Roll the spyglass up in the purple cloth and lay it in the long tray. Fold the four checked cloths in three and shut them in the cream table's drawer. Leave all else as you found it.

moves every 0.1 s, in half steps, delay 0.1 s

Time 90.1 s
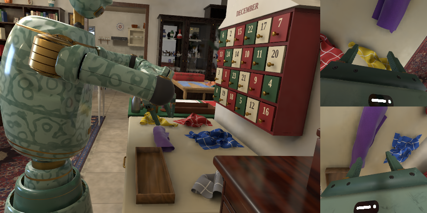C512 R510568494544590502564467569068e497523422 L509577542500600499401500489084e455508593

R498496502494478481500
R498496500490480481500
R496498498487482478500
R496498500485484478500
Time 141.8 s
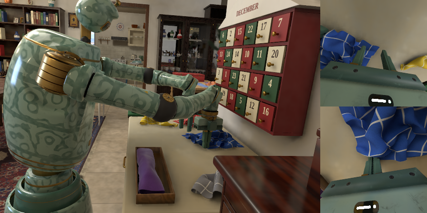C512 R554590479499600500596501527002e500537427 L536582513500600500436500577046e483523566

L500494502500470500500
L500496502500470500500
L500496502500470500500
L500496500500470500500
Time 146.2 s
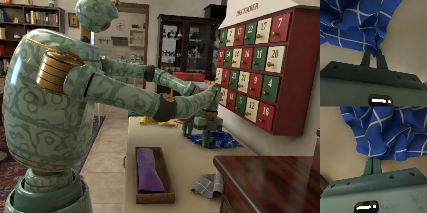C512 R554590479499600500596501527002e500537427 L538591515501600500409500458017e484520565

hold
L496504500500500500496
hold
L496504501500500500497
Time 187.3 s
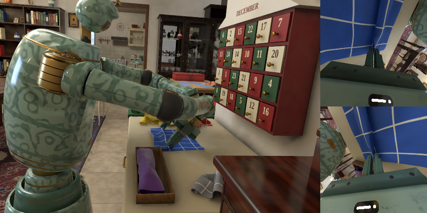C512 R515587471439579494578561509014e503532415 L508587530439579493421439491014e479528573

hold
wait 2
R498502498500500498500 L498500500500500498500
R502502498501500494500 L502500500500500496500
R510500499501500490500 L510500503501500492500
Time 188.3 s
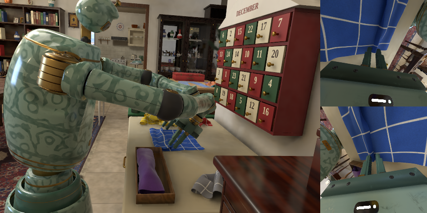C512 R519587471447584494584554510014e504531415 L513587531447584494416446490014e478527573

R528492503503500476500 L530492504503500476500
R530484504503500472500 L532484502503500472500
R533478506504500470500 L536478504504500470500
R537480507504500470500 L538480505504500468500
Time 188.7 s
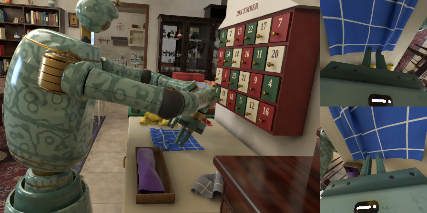C512 R525585472460591496591540511014e504529413 L519585531460591495409459490014e478527574

R541486507506500470500 L540488505504500468500
R545492508506500468500 L544494505504500470500
R549496510504500468500 L548496506504500470500
R551496512504500470500 L550496506504500470500
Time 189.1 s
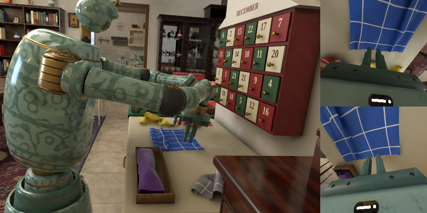C512 R536582474483599499598517511014e504527412 L529582533483599498402483489014e476527576

R549498512503500474500 L548498506501500472500
R537498507503500478500 L538498503501500478500
R524500505502500484500 L524500501502500486500
L510498499501500492500
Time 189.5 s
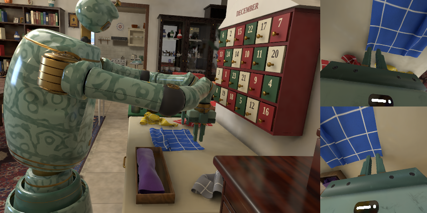C512 R546582476500600500599500512014e504528414 L539582534500600499401500489014e476529576

R500500500 L500500500
hold
hold
R496504500500500500520 L496506500500500500520
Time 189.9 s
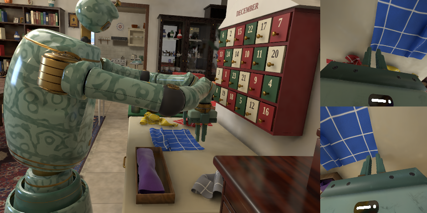C512 R547582476502600500599498512014e504528414 L540582534502600500401502489014e476529576

R496512500500498500500 L496516500
R498522500 L498526502
R500528498500496500500 L498532502
R500528496 L498530502
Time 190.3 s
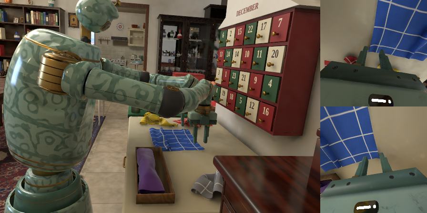C512 R548585476502600500599498513034e504530415 L540586534502600500401502489034e476532575

R496522498 L496524501
R496516498500498498500 L496516500
R494512499 L496512500
hold
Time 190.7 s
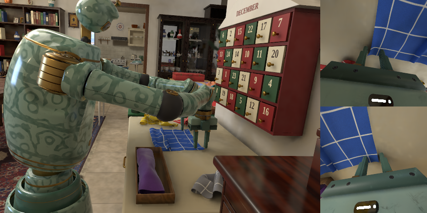C512 R548590476502600500599498515034e503533415 L540591534502600500401502489034e475534575

L496504500
R496504500
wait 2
R494504499502500500485 L498504500500500500485
hold
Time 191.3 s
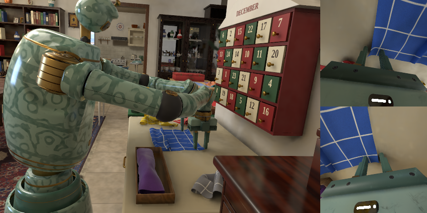C512 R548590476502600500599498515034e503533415 L540591534502600500401502489034e475534575

hold
hold
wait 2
R496502498500502498490 L498504500500498498491
R496502498500502498490 L498504500500498498491
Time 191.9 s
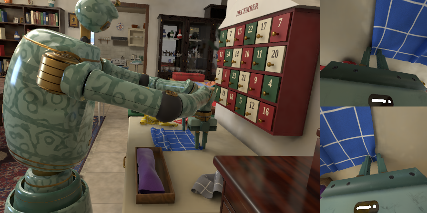C512 R548590476501600501599498515012e503533415 L540591534502600500401502489017e475534575

R498504498500500500494 L498504500500500500491
R498504498500500500495 L496504500500500500494
hold
hold
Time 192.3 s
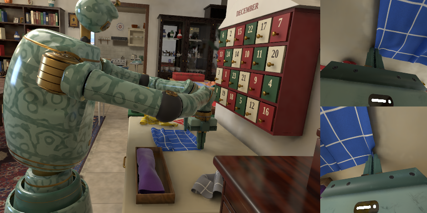C512 R548590476502600501599498515003e503533415 L540591534502600500401502489003e475534575

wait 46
R496496498 L496496500
R494488497500502498500 L494488499500500498500
R492474497501502494500 L490472499500500496500
R486464496501504494500 L486460498500500496500
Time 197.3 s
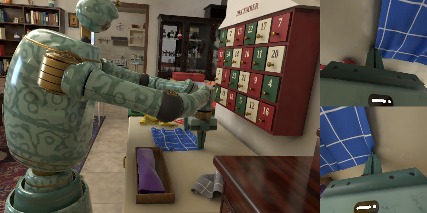C512 R548589476502600501599498514003e504532414 L540589534503600500401503488002e475533576

R484460496501504494500 L482458498501500494500
R482462496501504494500 L478462497501500494500
R476466495501502492500 L474464497501500492500e500500502
R472466497501502490500 L470466496501500492500
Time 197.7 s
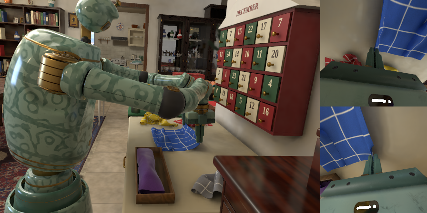C512 R546582475507600501599493512003e504528411 L537582534507600501401507489002e473529579

R466468496501500488500 L464470496501500490500
R460470495501500488500 L460470495501500490500
R454476494501500490500 L456474495501500490500
R454482494501500490500 L454480494501500490500
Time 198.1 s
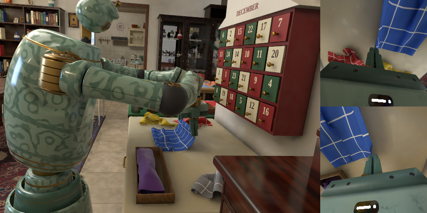C512 R538574474516599502598484511003e505524403 L529574533515599502402515489002e468527586

R456488495501500488500 L454490494501500488500
R456496495501500488500 L456498495501500488500
R454504496501500488500 L456504495502500486500
R454510494502500486500 L454510494502500486500
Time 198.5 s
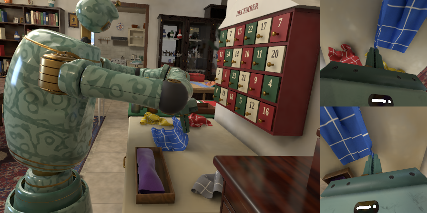C512 R529572473525597503596475511003e505522399 L520572532524597503404524489002e463526591

R454514494502500486500e495528495 L454514494502500486500
R454516496502500486500 L457518493502500486500
R456520497502500486500 L459522493502500486500
R460522495502500484500 L460522495502500486500
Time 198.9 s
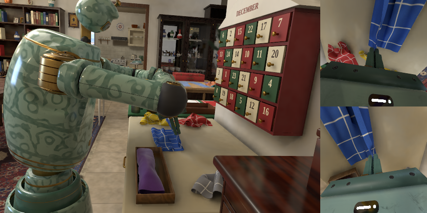C512 R520575472535594504593465510003e504525398 L512575531534594504407535489002e457529594

R464524496502500484500 L464524496502500484500
R464528498502500484500 L465528494502500484500
R466530498502500486500 L467532494502500486500
R470530498502500486500 L472532497502500486500
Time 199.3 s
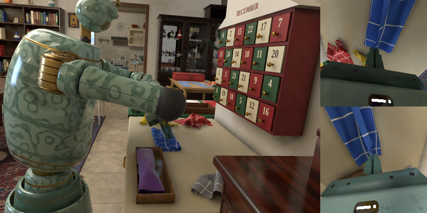C512 R514581472545589506588454510003e503529399 L505580530545589505411545490002e452534596

R476526499499500490500 L478526495501500490500
R484518498499500494500 L484518496501500494500
R490508499500500496500 L490508497500500496500
hold
